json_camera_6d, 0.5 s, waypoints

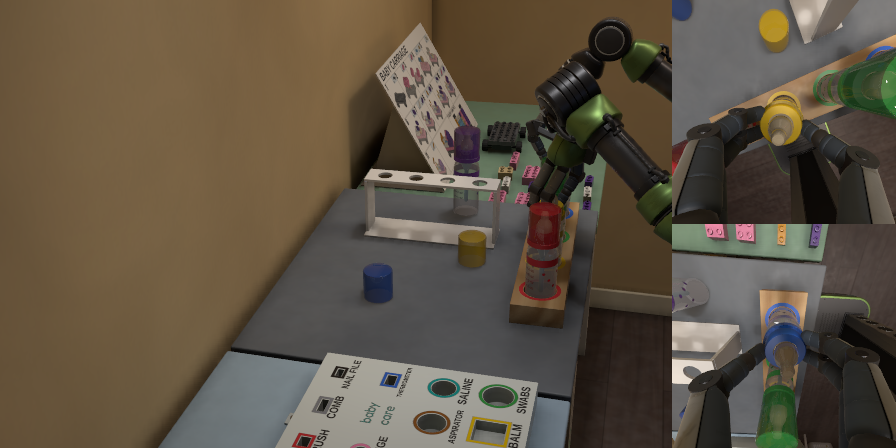R 415 -121 1726, 3 91 42, 99 3 -15, 35, tips 0 -26 145, 12 26 146, -12 26 146. L 362 -32 1560, -15 82 55, 71 -30 64, 35, tips 0 24 143, 12 -28 146, -12 -28 145. Base. Camera 831, -5 -89 -45
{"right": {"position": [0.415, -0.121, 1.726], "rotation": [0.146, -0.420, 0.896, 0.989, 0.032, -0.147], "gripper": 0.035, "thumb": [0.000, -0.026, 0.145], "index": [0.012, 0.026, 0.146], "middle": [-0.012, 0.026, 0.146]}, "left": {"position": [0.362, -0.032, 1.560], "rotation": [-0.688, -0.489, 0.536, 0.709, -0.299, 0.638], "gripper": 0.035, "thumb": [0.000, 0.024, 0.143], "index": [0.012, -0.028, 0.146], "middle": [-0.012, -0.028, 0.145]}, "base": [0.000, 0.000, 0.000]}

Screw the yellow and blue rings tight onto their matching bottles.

{"right": {"position": [0.411, -0.126, 1.724], "rotation": [0.068, -0.414, 0.908, 0.996, -0.024, -0.086], "gripper": 0.020, "thumb": [0.000, 0.004, 0.132], "index": [0.012, -0.002, 0.136], "middle": [-0.012, -0.003, 0.134]}, "left": {"position": [0.364, -0.029, 1.561], "rotation": [-0.683, -0.485, 0.546, 0.717, -0.305, 0.626], "gripper": 0.020, "thumb": [0.000, -0.007, 0.129], "index": [0.012, -0.001, 0.138], "middle": [-0.012, 0.001, 0.137]}, "base": [0.000, -0.001, 0.000]}
